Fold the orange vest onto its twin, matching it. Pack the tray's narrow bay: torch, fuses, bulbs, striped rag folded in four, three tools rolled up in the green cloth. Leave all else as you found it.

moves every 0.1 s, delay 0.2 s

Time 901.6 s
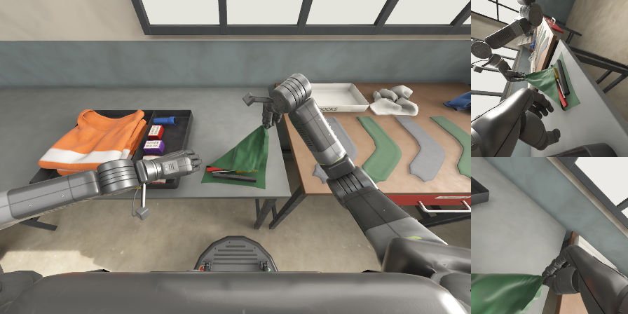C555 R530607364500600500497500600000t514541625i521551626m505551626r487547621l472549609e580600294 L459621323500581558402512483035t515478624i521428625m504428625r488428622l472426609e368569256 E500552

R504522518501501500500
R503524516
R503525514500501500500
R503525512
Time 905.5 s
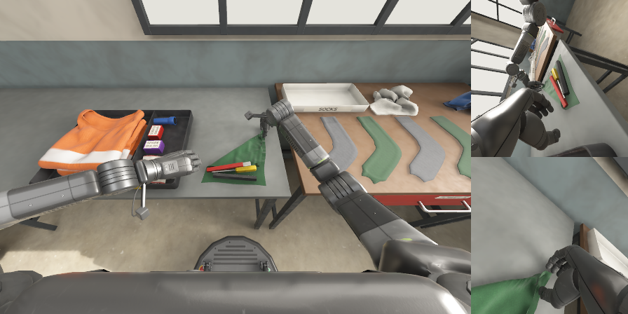C555 R534635382500600500500500600035t515521624i521572625m504572625r488572622l472573609e576604292 L459621323500581558402512483035t515478624i521428625m504428625r488428622l472426609e368569255 E500552

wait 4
R502497502
R502495505
R503490507500500501500
R503487507
R503484504500499501500
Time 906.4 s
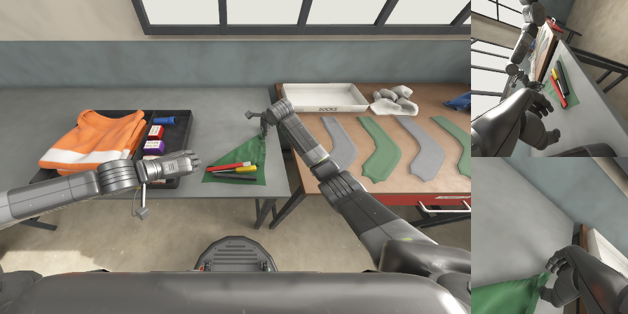C555 R534634384500600500500500600035t515522624i521572625m504571625r488572622l472573609e575603294 L459621323500581558402512483035t515478624i521428625m504428625r488428622l472426609e368569256 E500552

R501482502501498500500
R501481500501497500500
R501483499500497500500
R502486499500498500500
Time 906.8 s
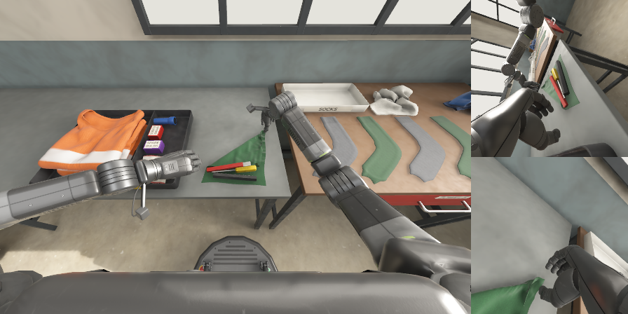C555 R535629385500600500498500600035t515522624i521572625m504571625r488572622l472573609e575601295 L459621323500581558402512483035t515478624i521428625m504428625r488428622l472426609e368569255 E500552

R501489499500498500500
R500493499
hold
hold
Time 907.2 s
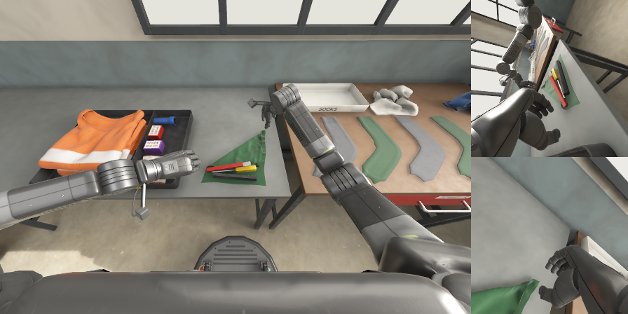C555 R535623385500600500495500600035t515522624i521572625m504571625r488572622l472573609e576599297 L459621323500581558402512483035t515478624i521428625m504428625r488428622l472426609e368569255 E500552

R501499499
hold
R501498497500499500500e505498500
R500496493500497500500
R499494487500494500500
R498492481500491500500
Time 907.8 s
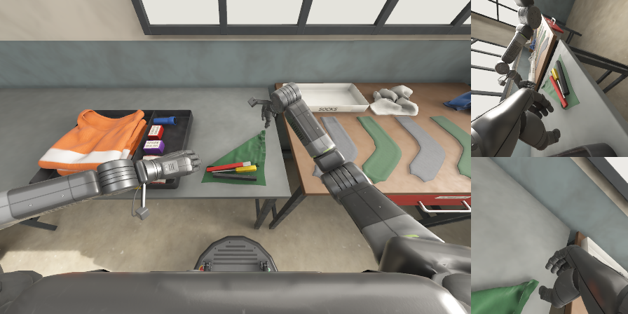C555 R535623385500600500494500600035t515522624i521572625m504571625r488572622l472573609e578598297 L459621323500581558402512483035t515478624i521428625m504428625r488428622l472426609e368569255 E500552

R497492476500488500500
R495494471500486500500
R495497468500484500500
R494498467500484500500
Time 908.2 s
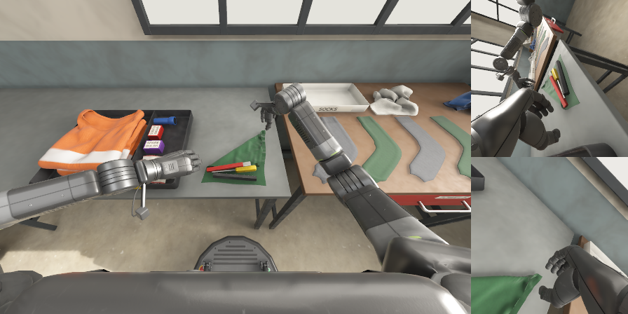C555 R534621378500600500483500598035t515522624i521572625m504571625r488572622l472573609e581600294 L459621323500581558402512483035t515478624i521428625m504428625r488428622l472426609e368569255 E500552

R494499467499483501500
R494499467499483501500
R493499466500484500500
R493499465500484500500
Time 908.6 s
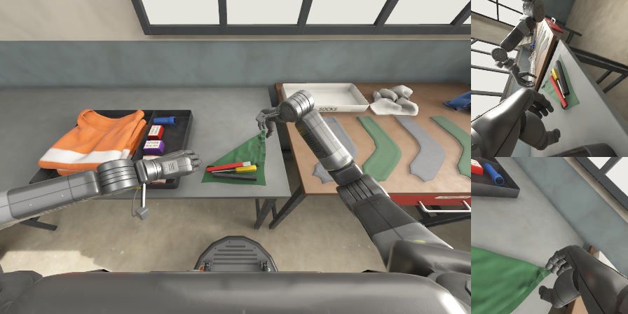C555 R531620366500600500461500592035t515522624i521572625m504571625r488572622l472573609e588603289 L459621323500581558402512483035t515478624i521428625m504428625r488428622l472426609e368569256 E500552

R493500463499484500500
R493502460499484500500
R494505462500487500500
R495511468500490500500
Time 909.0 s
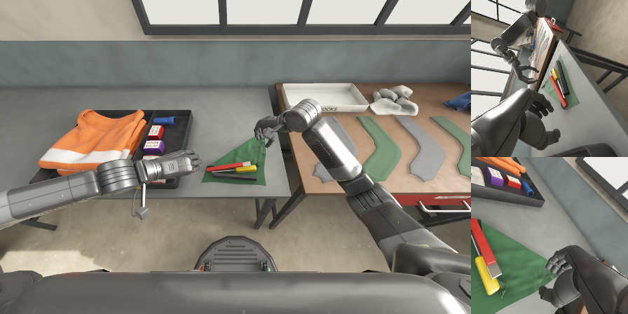C555 R528620352500600500442500581035t515522624i521572625m504571625r488572622l472573609e593605283 L459621323500581558402512483035t515478624i521428625m504428625r488428622l472426609e368569256 E500552

R497513477499494500500
R498512483499496501500
R499508490
R500504495500499500500
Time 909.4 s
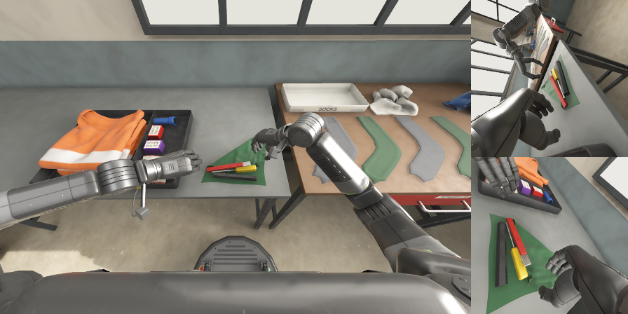C555 R526624339500600500430500572035t515522624i521572625m504571625r488572622l472573609e597607277 L459621323500581558402512483035t515478624i521428625m504428625r488428622l472426609e368569256 E500552

hold
hold
hold
hold
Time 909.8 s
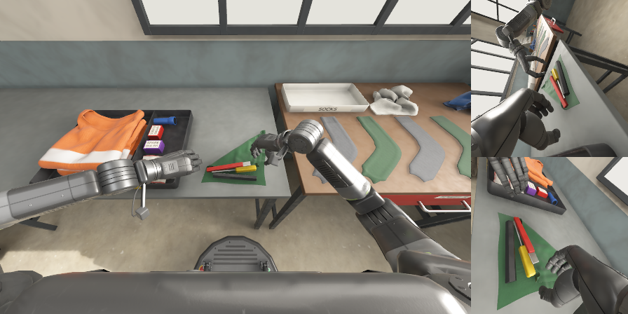C555 R526626337500600500429500570035t515522624i521572625m504571625r488572622l472573609e598608274 L459621323500581558402512483035t515478624i521428625m504428625r488428622l472426609e368569256 E500552

hold
R500500501
hold
hold
R501499500
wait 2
R500501500
R500504500
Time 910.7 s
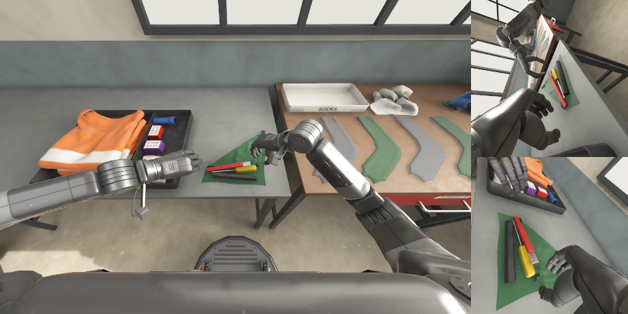C555 R526626337500600500429500570035t515522624i521572625m504571625r488572622l472573609e598608275 L459621323500581558402512483035t515478624i521428625m504428625r488428622l472426609e368569256 E500552

R500508499
R500510499
R500512499
R500512500
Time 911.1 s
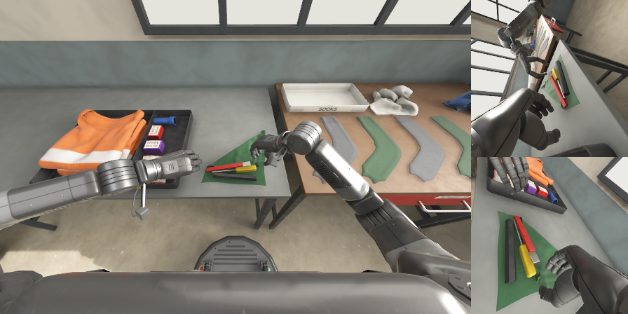C555 R525628337500600500429500570035t515522624i521572625m504571625r488572622l472573609e598609274 L459621323500581558402512483035t515478624i521428625m504428625r488428622l472426609e368569256 E500552

R500511500
R500511500
R500509500
R500507500
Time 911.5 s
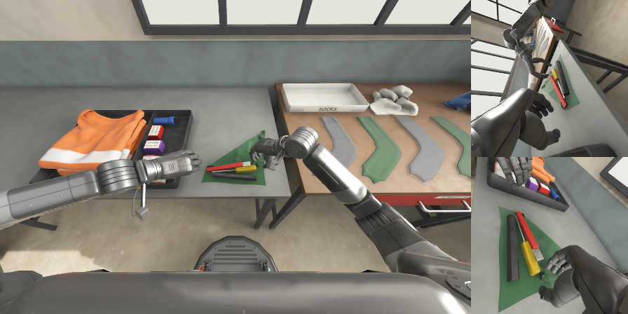C555 R525633337500600500429500570035t515522624i521572625m504571625r488572622l472573609e598610272 L459621323500581558402512483035t515478624i521428625m504428625r488428622l472426609e368569256 E500552

hold
hold
hold
Rt500502500i500499500m500498500r500497500l500497500
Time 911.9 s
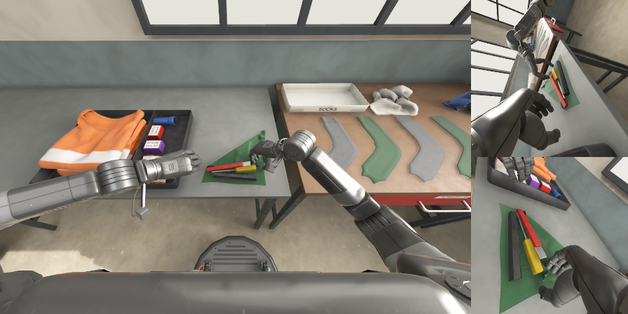C555 R525636337500600500429500570035t515522624i521572625m504571625r488572622l472573609e598611271 L459621323500581558402512483035t515478624i521428625m504428625r488428622l472426609e368569256 E500552

Rt500505500i500496500m500496500r500494500l500495500
Rm500496500l500495500
Rt500504500i500496500m500496500r500494500l500495500
Rt500503500i500497500m500496500r500494500l500495500
Rt499503500i500497500m500496500r500494500l500495500
Rt499503500i500497500m500496500r500494500l500495500
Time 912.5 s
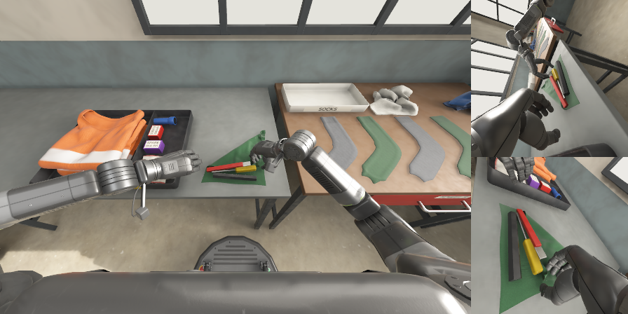C555 R525636337500600500429500570025t516527624i521568625m504567625r488565622l472568609e598611271 L459621323500581558402512483035t515478624i521428625m504428625r488428622l472426609e368569256 E500552

Rt500504500i500496500m500495500r500494500l500495500
Rm500495500r500494500l500495500
Rt500504500i500496500m500495500r500494500l500495500
Rt500504500i500496500m500495500r500494499l500495500
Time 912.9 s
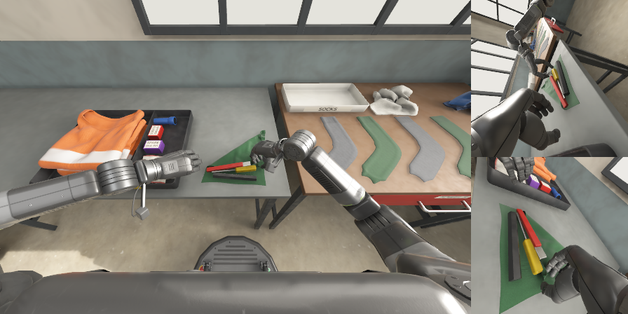C555 R525636337500600500429500570015t515531624i521563625m504560625r488556622l472560609e598611271 L459621323500581558402512483035t515478624i521428625m504428625r488428622l472426609e368569256 E500552

Rt500504500i500496500m500495500r500494499l501495500
Rt500504500i500496500m500495500r500495500l501495500
Rt500504500i500496500m500495500l500495500
Rt500504500i500496500m500495500l500496500
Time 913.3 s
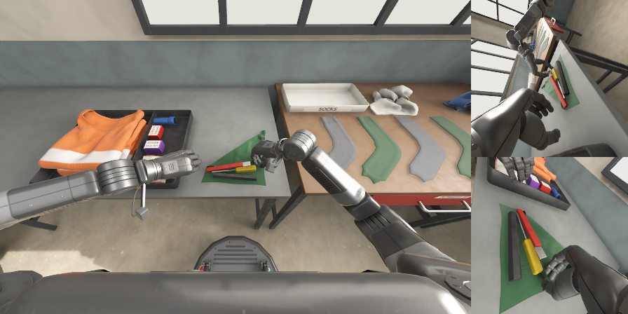C555 R525636337500600500429500570007t515535624i521559625m504555625r488550621l472555609e598611271 L459621323500581558402512483035t515478624i521428625m504428625r488428622l472426609e368569256 E500552

Rt500504500i500495500m500495500
Rt500504500i500495500
Rt500505500i500495500
Rt500506500i500494499
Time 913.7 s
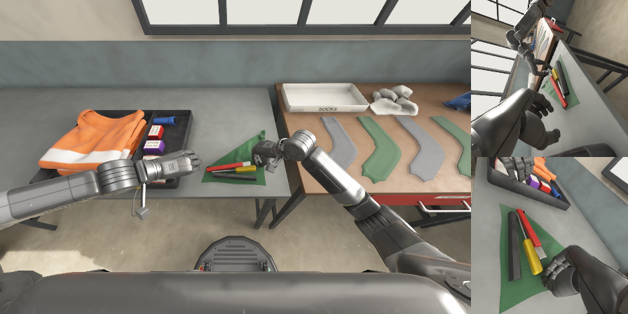C555 R525636337500600500429500570000t515540624i521554626m504549625r488547622l472549609e598611271 L459621323500581558402512483035t515478624i521428625m504428625r488428622l472426609e368569256 E500552

Rt500507499i500494498
Rt501511496i499492497m501497498
Rt503529487i498484493m501492496
Rt507544474i497476488m501488493
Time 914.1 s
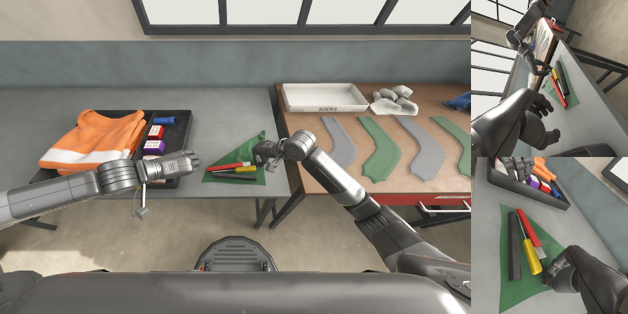C555 R525636337500600500429500570000t515540626i521552626m504548626r488547622l472549609e598611271 L459621323500581558402512483035t515478624i521428625m504428625r488428622l472426609e368569256 E500552

Rt508547469i497475486m501487492
Rt509543471
Rt509540473i497479488m501485491
hold
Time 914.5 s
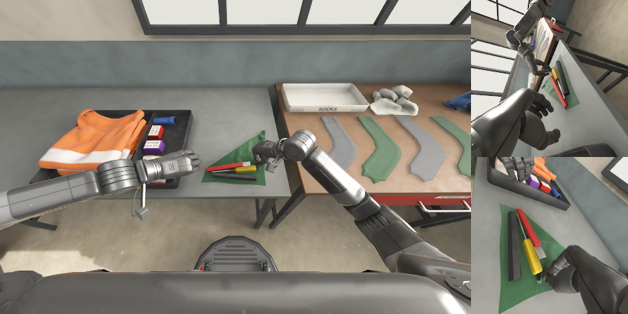C555 R525636337500600500429500570000t513547623i521545624m504549626r488547622l472549609e598611271 L459621323500581558402512483035t515478624i521428625m504428625r488428622l472426609e368569256 E500552

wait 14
R501498500
R501496501
R501493503
R501491504
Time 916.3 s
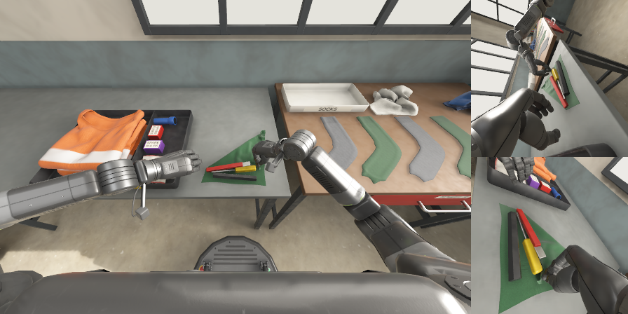C555 R525635337500600500429500570000t513548623i521546624m504549626r488547622l472549609e598611271 L459621323500581558402512483035t515478624i521428625m504428625r488428622l472426609e368569256 E500552

R501491504
R501492503
R501493503
R501494502
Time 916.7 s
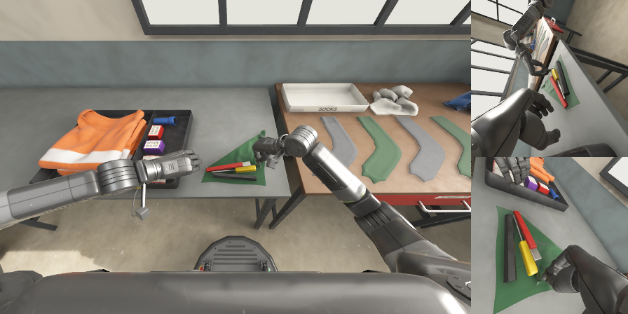C555 R525632339500600500429500570000t513548623i521546624m504549626r488547622l472549609e598610273 L459621323500581558402512483035t515478624i521428625m504428625r488428622l472426609e368569256 E500552

R501496501t502495501i500505501m500502499r500504500l500503500
Rt501495501i501505502m500502500l500504500
Rt501497500i501503501
Rt503515493i500493497m500496498
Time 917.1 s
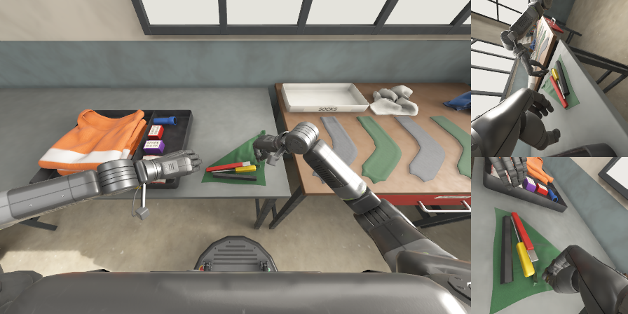C555 R525630339500600500429500570000t512545623i522549625m504551626r488550622l473551609e597609274 L459621323500581558402512483035t515478624i521428625m504428625r488428622l472426609e368569256 E500552

Rt502511495i500495498m500497498
Rt501503499i500499500m500499499
R500499500500501500500t500498500i500503501m499502500r500503500l500502500
R500499499500504501500t500485502i501512503m499512502r500509500l497512502
R500498499500508501500t500472502i501525502m499520502r500521501l500519501
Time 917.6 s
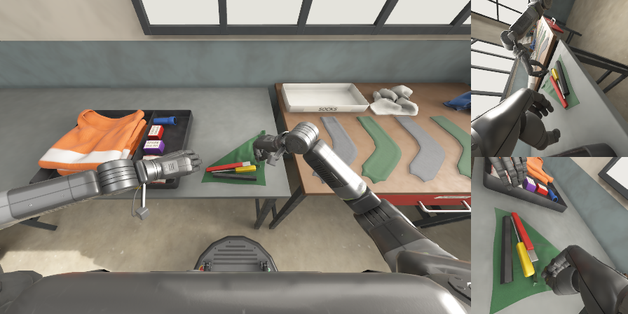C555 R525630339500600500429500570000t513546622i523550626m503552626r488551622l472553609e597609274 L459621323500581558402512483035t515478624i521428625m504428625r488428622l472426609e368569256 E500552

R500498498500512500500t501471501i500528500m500523500r500522500l500523500
R500497498500514500500i499520499m501515499
R500498498500514500500i498509498m501509498r500510499l501510499
R500498498500514500500t501497500m501504499l501504499
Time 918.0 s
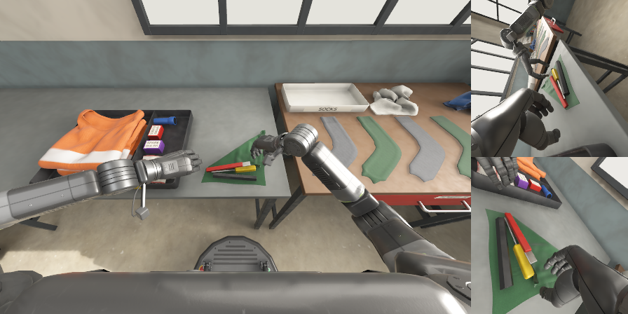C555 R525630339500600500440500580046t513516624i523577627m502576627r488574622l471578610e596611273 L459621323500581558402512483035t515478624i521428625m504428625r488428622l472426609e368569256 E500552

R500499498500514500500t501499500
R500499498500514500500t501500500
R499499498500514500500t501501501i499500500m501500500
R500500498499514500500
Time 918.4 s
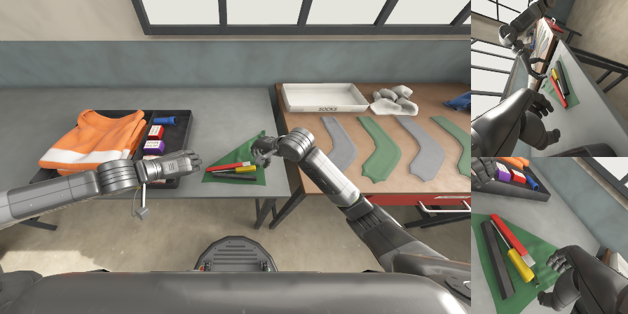C555 R525630338499600500455500589052t514513624i522580626m503580626r488580622l472582609e594613272 L459621323500581558402512483035t515478624i521428625m504428625r488428622l472426609e368569256 E500552

R500501498499514500500
R500502499500515500500
R500503499500515499500
R500503499500513500500
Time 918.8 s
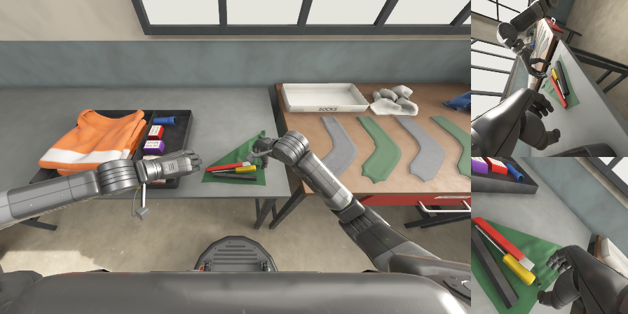C555 R525630338499600499473500596051t515514625i521580626m504580626r488580622l472582609e589615272 L459621323500581558402512483035t515478624i521428625m504428625r488428622l472426609e368569256 E500552

R500503499500510500500
R500502499500506500500
hold
hold
